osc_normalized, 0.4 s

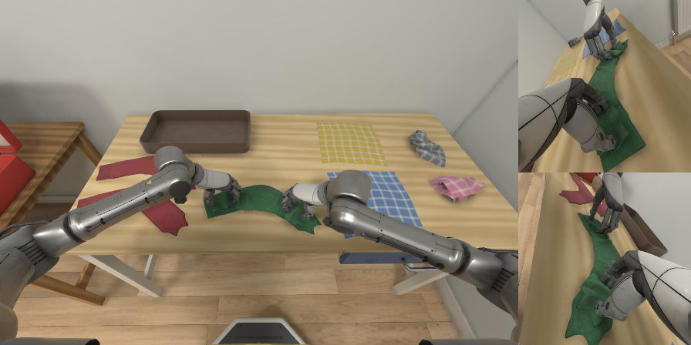R 487 -123 839, 0 0 -100, 61 79 0, 36, tips 15 29 133, 25 82 135, 6 81 135, -11 80 132. L 529 121 839, 1 1 -100, -29 96 0, 52, tips 13 -17 134, 25 -85 135, 6 -85 135, -12 -85 131. Base. Head 0 50. Camera 131 0 1467, 64 0 -77, 0 -100 0

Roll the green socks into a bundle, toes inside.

[-0.010, -0.017, -0.002, 0.000, 0.000, 0.000, 0.32, 0.000, -0.006, 0.001, 0.000, 0.000, 0.000, 0.000, -0.007, -0.001, 0.000, -0.021, 0.000, -0.004, 0.019, -0.009, 0.000, 0.000, 0.000, 0.02, 0.000, 0.000, 0.000, 0.000, 0.007, 0.000, 0.000, 0.006, 0.007, 0.000, 0.000, 0.000, 0.000, 0.000, 0.000, 0.000, 0.000]
